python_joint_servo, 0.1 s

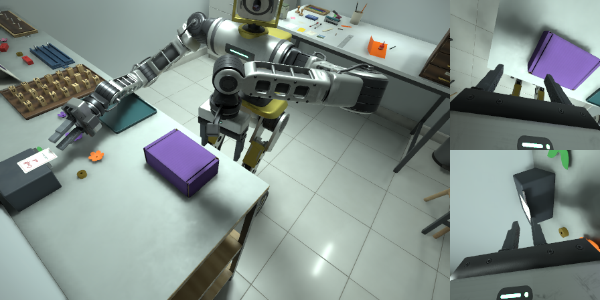R joints 40 32 -32 92 -163 36 -59, 673 -206 95, 96 20 -20, -21 1 -98, 24. L joints 118 41 -103 97 -69 93 -119, 445 180 158, 0 0 -100, 12 -99 0, 85. Torso joints 325. Base. Camera 820 420 618, -59 -36 -72, -59 80 9
right.servo_j([0.691, 0.559, -0.554, 1.601, -2.846, 0.634, -1.024])
right.gripper.move(0.024)
left.servo_j([2.053, 0.714, -1.800, 1.696, -1.202, 1.624, -2.073])
left.gripper.move(0.085)
torso.move(0.325)
base.move(0.000, 0.000, 0.000)

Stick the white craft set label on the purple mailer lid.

right.servo_j([0.665, 0.515, -0.511, 1.569, -2.862, 0.593, -1.075])
left.servo_j([2.053, 0.713, -1.800, 1.695, -1.203, 1.625, -2.074])
